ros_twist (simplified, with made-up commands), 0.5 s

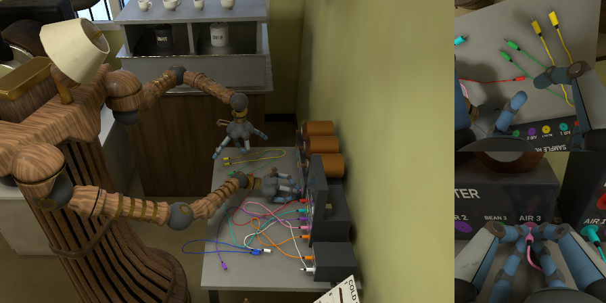R 788 409 46, 92 27 -27, 2 -74 -68, 6, tips 0 -15 177, 13 1 177, -1 11 177, -12 0 177. L 480 530 138, 0 0 -100, -72 69 0, 22, tips 0 21 163, 146 0 157, 0 -21 163, -146 0 157. Base. Camera 921 -841 1328, -27 72 -64, 95 32 -5

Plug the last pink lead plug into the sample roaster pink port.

right_twist: {linear: {x: 0.025, y: 0.007, z: -0.002}, angular: {x: 0.00, y: 0.00, z: 0.00}}
right_gripper: {position: 0.000}
right_thumb: {thumb_x: 0.000, thumb_y: 0.000, thumb_z: 0.000}
right_index: {index_x: 0.000, index_y: 0.000, index_z: 0.000}
right_middle: {middle_x: 0.000, middle_y: 0.000, middle_z: 0.000}
right_ring: {ring_x: 0.000, ring_y: 0.000, ring_z: 0.000}
left_twist: {linear: {x: -0.001, y: 0.000, z: 0.000}, angular: {x: 0.00, y: 0.00, z: 0.00}}
left_gripper: {position: 0.022}
left_thumb: {thumb_x: 0.000, thumb_y: 0.000, thumb_z: 0.000}
left_index: {index_x: 0.000, index_y: 0.000, index_z: 0.000}
left_middle: {middle_x: 0.000, middle_y: 0.000, middle_z: 0.000}
left_ring: {ring_x: 0.000, ring_y: 0.000, ring_z: 0.000}
cmd_vel: {linear: {x: -0.001, y: 0.000}, angular: {z: 0.000}}
